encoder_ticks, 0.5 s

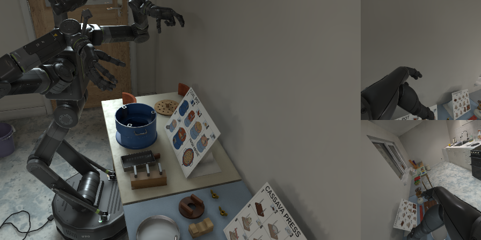R joints 43 121 6 134 77 -93 147, 299 -447 676, 88 -9 -46, -11 -99 -2, 96, tips 15 -12 123, 21 106 124, 4 106 125, -13 107 122, -28 104 102. L joints 78 33 -32 121 53 -83 92, 463 59 642, 34 -78 -53, -94 -22 -27, 93, tips 15 8 124, 24 -98 126, 6 -102 125, -10 -40 66, -22 -39 60. Torso joints 375. Base. Camera 466 -1378 1194, 4 80 -60, 100 -1 5
2542,3428,2113,3568,2925,987,3726,96,15,-12,123,21,106,124,4,106,125,-13,107,122,-28,104,102,2935,2426,1682,3419,2648,1101,3096,93,15,8,124,24,-98,126,6,-102,125,-10,-40,66,-22,-39,60,375,0,0,2048

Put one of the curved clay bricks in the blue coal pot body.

2542,3428,2113,3568,2925,987,3726,96,15,-12,123,21,106,124,4,106,125,-13,107,122,-28,104,102,2779,2566,1704,3460,2649,1168,2995,48,15,-18,124,24,-76,126,6,-78,125,-10,-40,66,-22,-39,60,375,0,0,2048
